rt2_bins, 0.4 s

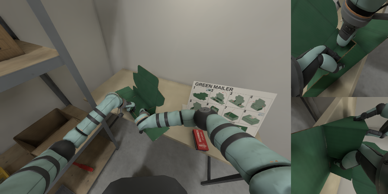R 549 -48 26, 41 -59 -69, 82 57 0, 0, tips 15 34 103, 18 43 105, 3 42 105. L 542 68 57, 1 0 -100, -58 81 -1, 0, tips 13 -34 103, 17 -43 105, 3 -44 104. Base. Head -3 39. Camera 131 -3 613, 71 -4 -71, -5 -100 1

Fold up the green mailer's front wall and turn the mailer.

0 126 112 126 119 128 146 255 128 128 128 128 128 128 128 128 128 117 112 129 128 129 142 255 128 128 128 128 128 128 128 128 128 128 128 128 128 128
